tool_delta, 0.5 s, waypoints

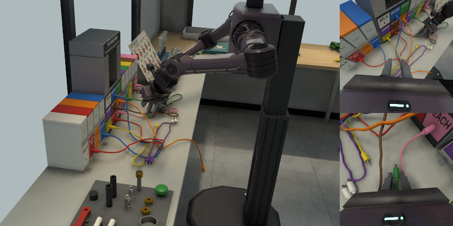R -61 835 1693, -32 82 -48, -83 0 56, 21. L -60 606 1333, -34 74 57, 86 0 52, 24. Base. Camera 1620, 2 44 90, 100 -5 0

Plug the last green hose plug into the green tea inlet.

R505500503 L500500500 B500500500
